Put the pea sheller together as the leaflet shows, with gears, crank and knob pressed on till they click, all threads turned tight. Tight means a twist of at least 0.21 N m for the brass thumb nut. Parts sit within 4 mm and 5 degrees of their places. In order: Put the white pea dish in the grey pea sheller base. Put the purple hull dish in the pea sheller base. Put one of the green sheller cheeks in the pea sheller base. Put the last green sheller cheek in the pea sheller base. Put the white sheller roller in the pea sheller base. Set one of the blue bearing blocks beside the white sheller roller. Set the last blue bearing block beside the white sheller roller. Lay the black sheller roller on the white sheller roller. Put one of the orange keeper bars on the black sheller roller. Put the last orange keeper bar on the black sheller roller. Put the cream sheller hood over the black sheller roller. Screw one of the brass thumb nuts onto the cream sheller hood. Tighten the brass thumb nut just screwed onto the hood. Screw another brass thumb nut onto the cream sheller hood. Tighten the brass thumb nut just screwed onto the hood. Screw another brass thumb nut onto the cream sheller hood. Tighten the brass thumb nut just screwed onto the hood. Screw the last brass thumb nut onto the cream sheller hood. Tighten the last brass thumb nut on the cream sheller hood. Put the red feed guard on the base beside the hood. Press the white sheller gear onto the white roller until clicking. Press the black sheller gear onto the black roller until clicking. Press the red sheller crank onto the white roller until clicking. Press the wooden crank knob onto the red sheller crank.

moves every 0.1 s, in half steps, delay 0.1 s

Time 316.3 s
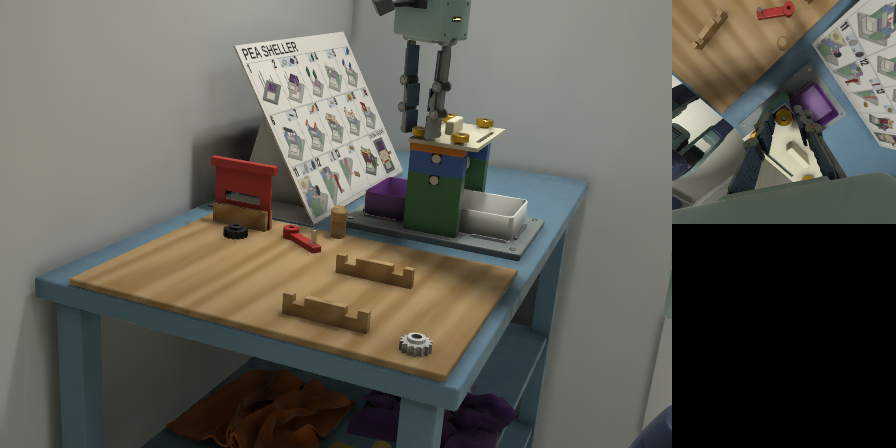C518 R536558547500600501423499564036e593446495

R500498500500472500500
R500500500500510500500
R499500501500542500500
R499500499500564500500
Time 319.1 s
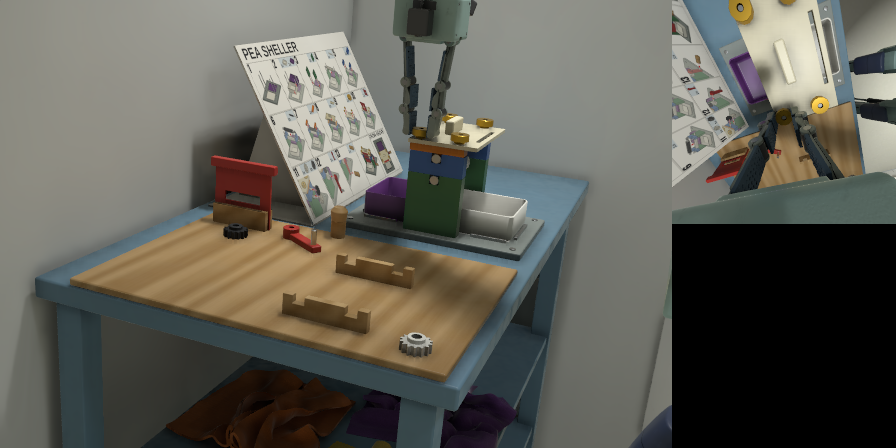C518 R536558547500600500580500440025e581448485

R499498501501572501500
R500498500503572503500
R500498500503570503500
R500498500501570501500
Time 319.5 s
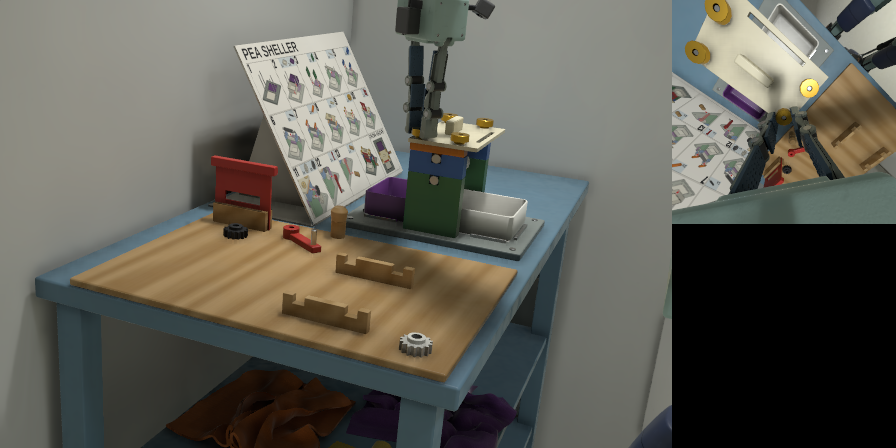C518 R536558547500600500537500407025e579448482

R500498500501570501500e482506483
R500498500501570501500
R500498500501570501500
R500498500501568501500
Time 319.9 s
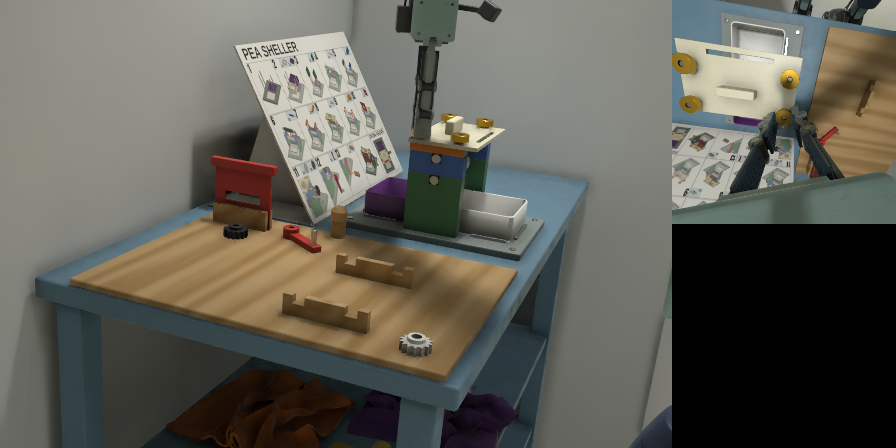C518 R536558547499600500485500401025e576450479

R500500500500472500500
hold
hold
hold
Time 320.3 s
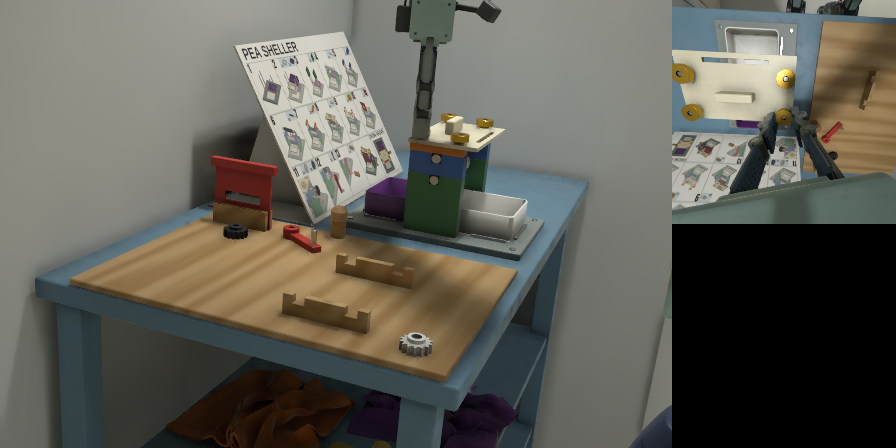C518 R536558547499600500490500401025e577449480

hold
R501500499500506500500
R500500500500512500500
R500500500500514500500
